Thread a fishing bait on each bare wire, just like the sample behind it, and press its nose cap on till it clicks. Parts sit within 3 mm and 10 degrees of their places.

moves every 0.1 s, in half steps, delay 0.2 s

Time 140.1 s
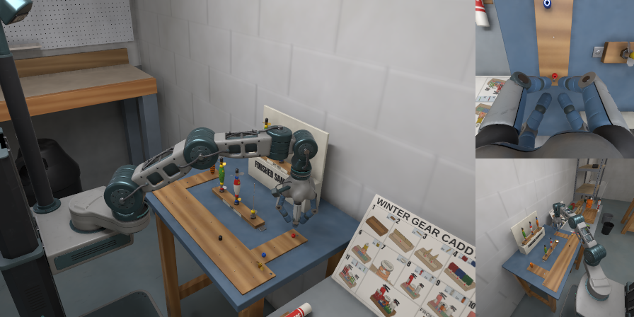C528 R550679476500600500516500599023t500479658i521500658m500521657r479500658e478611473

R500548500
R500532500
R500520500t500505500i494500500m500496500r506500500
R498510500
R498506500t500505500i494500500m500496500r506500500
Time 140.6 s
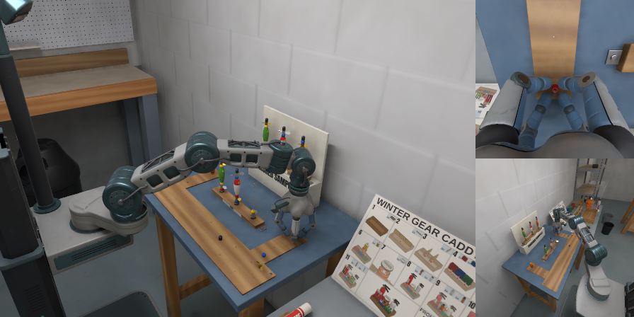C528 R551688476500600500516500599019t500482658i519500658m500519657r482500658e479613473

Rt500505500i494500500m500495500r506500500
R502506500t500505500i494500500r506500500
Rt500505500i494500500m500495500r503500500
Rt500502499i497500498m500498499r504500498
Rt500505497i492500495m500493496r509500495
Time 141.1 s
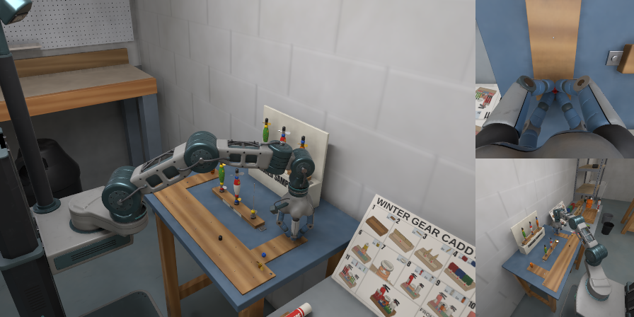C528 R550688475501600500516500599009t500487659i514500659m500515658r486500659e479613473

Rt500505496i491500494m500492495r510500494
Ri491500495r509500495
Ri492500496m500493497r508500496
R500504500
R500498500
R500488502
R498464502
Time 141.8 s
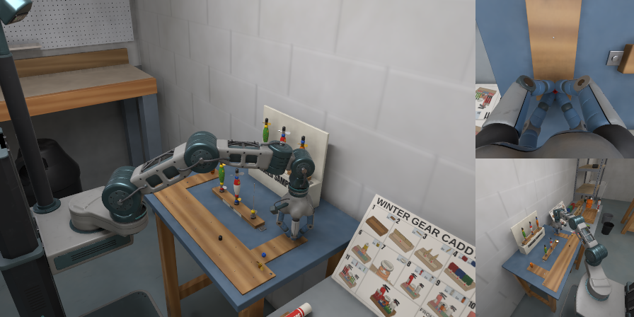C528 R550689475501600500516500599008t500487657i513500657m500514657r487500657e479613473

R494440506
R479420515
R464408523
R450406532
R441414540
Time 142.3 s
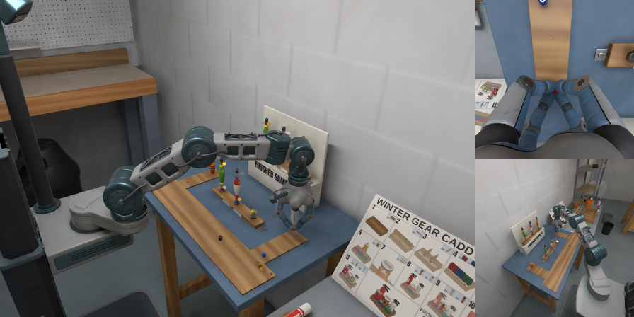C528 R546672478501600500516500599008t500487657i513500657m500514657r487500658e474605474

R434420547
R430424549
R428428551e444460504
R428436549e446468502
R437448542e456476501
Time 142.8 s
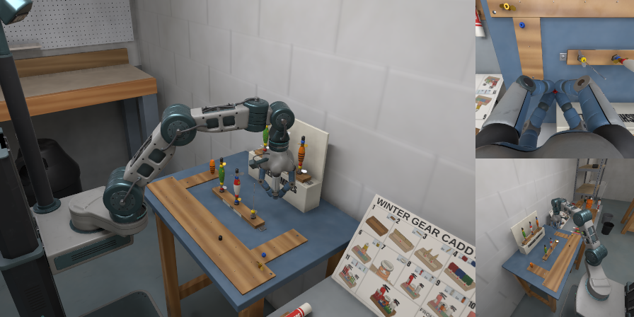C528 R531652489501600500516500599008t500487657i513500657m500514657r487500658e458591477

R451464535e468482504
R472482520e482490503
R489494509e496496504
Re502500502
R500500500500500502500
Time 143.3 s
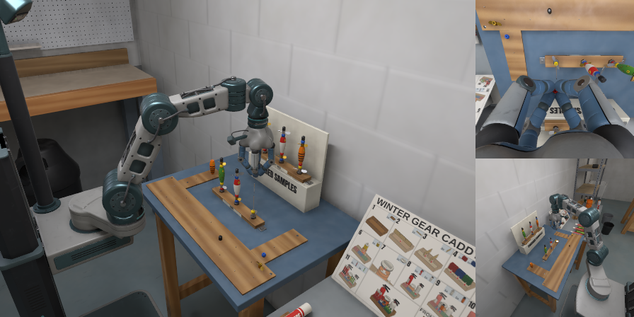C528 R518642498501600500517500599008t500487657i513500657m500514657r487500658e449586477

hold
hold
R500520500e494494502
R498540500e494494502
R498540500e494496502
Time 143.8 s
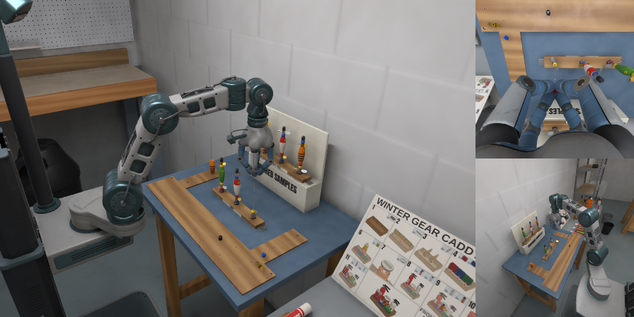C528 R518642498500600500517500599008t500487657i513500657m500514657r487500658e449586477

R500528500e496498502
R500520500t500504499m500492496e498498500
R500520500
R500534500
R500550500
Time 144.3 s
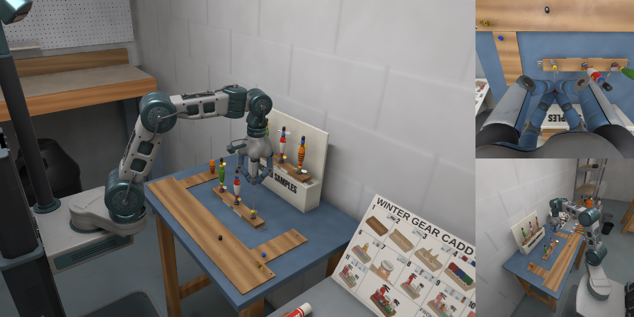C528 R518651498500600500517500599008t500487657i513500657m500514657r487500658e449585477

R500572500
R500586500
R500582500
R500566500
R498540500
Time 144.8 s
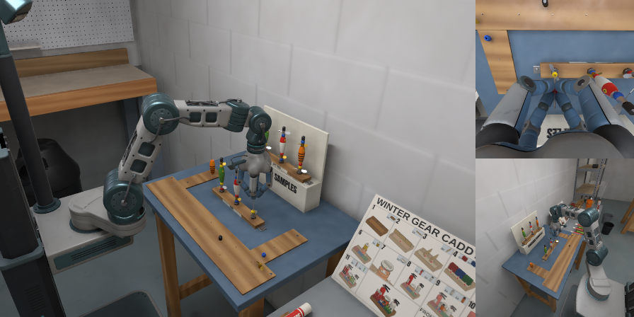C528 R518669498499600500516500599008t500487658i513500657m500514657r487500658e452587478

R500518500
hold
hold
hold
Rt500502499i496500498m500496498r504500498
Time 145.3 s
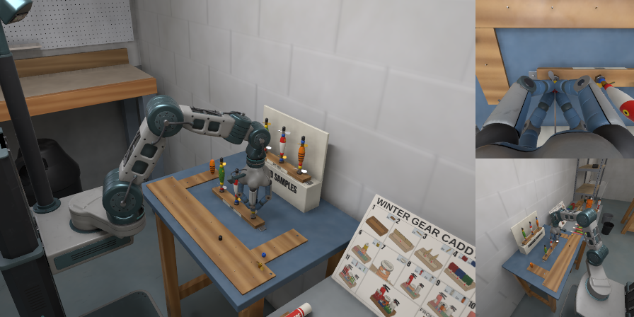C528 R518676498500600500517500599008t500487658i513500657m500514657r487500658e453588478

R500496500t500501500i499500500m500501500r499500500
R500482500t500498500i502500500m500502500r498500500
R500466500t500496500i504500500m500504500r496500500
R500438500t500492500i507500500m500507500r493500500
R498414502t500493500i506500500m500505500r494500500
R498400502t500496500m500502500
